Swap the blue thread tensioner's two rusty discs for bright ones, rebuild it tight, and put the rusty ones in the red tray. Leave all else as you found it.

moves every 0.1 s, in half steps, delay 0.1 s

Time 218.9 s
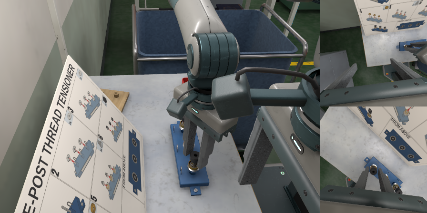C541 R527624344500600500430500572035e526549429 L538582285500600500490500599128e615500250

R503496501500440500500
hold
R501498502
hold
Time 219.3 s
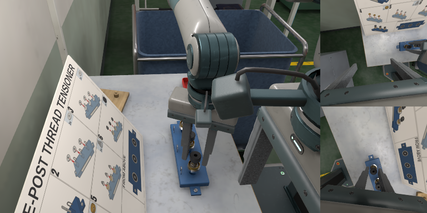C541 R527624344501600500406501533035e526550429 L538582285500600500490500599128e615500250

hold
hold
R503498503498546501465e501490497
R503498503498592501500
R503498501500630500500
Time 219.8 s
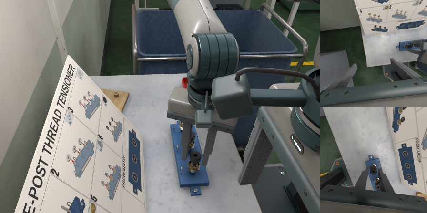C541 R527624344501600500407500537030e526550429 L538582285500600500490500599128e615500250

R501498502500646500500
R501498502500650500500
R501498502500652500500
R501498502500652500500
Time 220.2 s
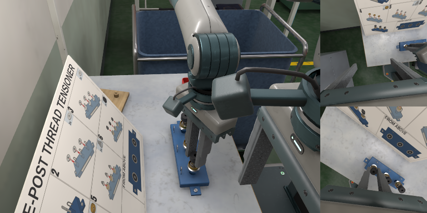C541 R527624344500600500456500590024e526547429 L538582285500600500490500599128e615500250

R501498504500652500500
R501498504500652500500
R501498504500652500500
R501498504500652500500
